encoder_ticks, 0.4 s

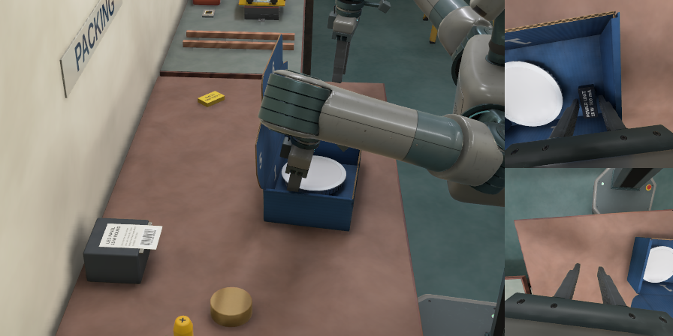R joints 116 61 -90 136 -69 96 -99, 411 -282 160, 8 0 -100, 8 100 0, 43. L joints 119 29 -122 134 87 -63 101, 469 121 23, 17 0 -99, 0 100 0, 48. Torso joints 529. Base. Camera 257 1548 1041, 17 -82 -54, -98 -20 0
3368,2741,1025,3599,1262,3135,919,43,3401,2375,664,3568,3040,1335,3197,48,529,0,0,2048

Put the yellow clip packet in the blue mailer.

3348,2718,987,3486,1214,3136,1045,46,3507,2408,732,3562,3206,1285,3114,48,529,0,0,2048
